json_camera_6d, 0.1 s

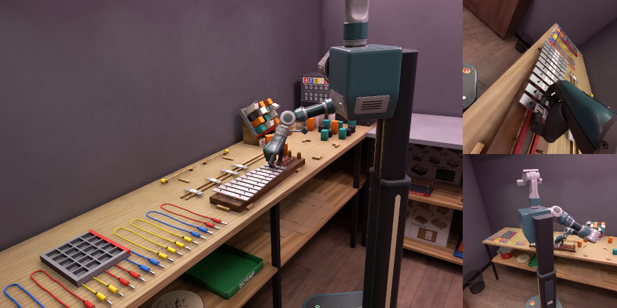R 196 60 1647, 0 92 38, -63 29 -72, 8, tips 18 30 107, 18 63 108, 7 45 63, -10 42 56, -22 41 51. Base. Camera 670, -6 -94 -34
{"arm": {"position": [0.196, 0.060, 1.647], "rotation": [0.775, 0.244, -0.582, -0.632, 0.294, -0.717], "gripper": 0.008, "thumb": [0.018, 0.030, 0.107], "index": [0.018, 0.063, 0.108], "middle": [0.007, 0.045, 0.063], "ring": [-0.010, 0.042, 0.056], "little": [-0.022, 0.041, 0.051]}, "base": [0.000, 0.000, 0.000]}

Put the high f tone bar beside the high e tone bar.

{"arm": {"position": [0.196, 0.059, 1.648], "rotation": [0.775, 0.244, -0.582, -0.632, 0.294, -0.717], "gripper": 0.009, "thumb": [0.018, 0.029, 0.107], "index": [0.018, 0.064, 0.108], "middle": [0.007, 0.045, 0.063], "ring": [-0.010, 0.042, 0.056], "little": [-0.021, 0.041, 0.052]}, "base": [0.000, 0.000, 0.000]}
